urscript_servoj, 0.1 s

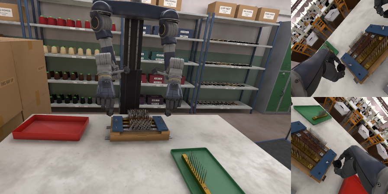R joints -49 19 51 97 -6 -73 -14, 513 -133 109, 0 0 -100, 99 15 0, 13, tips 15 27 124, 15 66 125, 7 44 68, -9 40 60, -21 39 54. L joints 22 16 -34 97 11 -73 -3, 509 134 109, -1 0 -100, -96 28 1, 14, tips 14 -26 124, 15 -66 125, 6 -44 67, -10 -40 60, -21 -39 54. Torso joints 710. Base. Camera 1179 -99 417, -93 17 -33, 15 99 8
servoj([-0.8588, 0.3343, 0.8949, 1.6925, -0.1122, -1.2686, -0.2482]) # right
rq_move(220) # right
set_thumb([0.015, 0.027, 0.124]) # right
set_index([0.015, 0.066, 0.125]) # right
set_middle([0.007, 0.044, 0.068]) # right
set_ring([-0.009, 0.040, 0.060]) # right
set_little([-0.021, 0.039, 0.054]) # right
servoj([0.3922, 0.2758, -0.5858, 1.6893, 0.1917, -1.2771, -0.0506]) # left
rq_move(218) # left
set_thumb([0.014, -0.026, 0.124]) # left
set_index([0.015, -0.066, 0.125]) # left
set_middle([0.006, -0.044, 0.067]) # left
set_ring([-0.010, -0.040, 0.060]) # left
set_little([-0.021, -0.039, 0.054]) # left
set_torso([0.710])
set_base([0.000, 0.000, 0.0000])

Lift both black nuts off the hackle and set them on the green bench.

servoj([-0.8123, 0.2894, 0.9356, 1.6631, -0.0927, -1.2020, -0.2311]) # right
rq_move(255) # right
set_thumb([0.016, 0.040, 0.121]) # right
set_index([0.017, 0.054, 0.122]) # right
set_middle([0.007, 0.044, 0.065]) # right
set_ring([-0.009, 0.040, 0.057]) # right
set_little([-0.021, 0.040, 0.052]) # right
servoj([0.5828, 0.3163, -0.5857, 1.5822, 0.5092, -1.2935, -0.5508]) # left
rq_move(255) # left
set_thumb([0.016, -0.039, 0.121]) # left
set_index([0.017, -0.052, 0.122]) # left
set_middle([0.006, -0.044, 0.064]) # left
set_ring([-0.010, -0.041, 0.057]) # left
set_little([-0.021, -0.040, 0.052]) # left
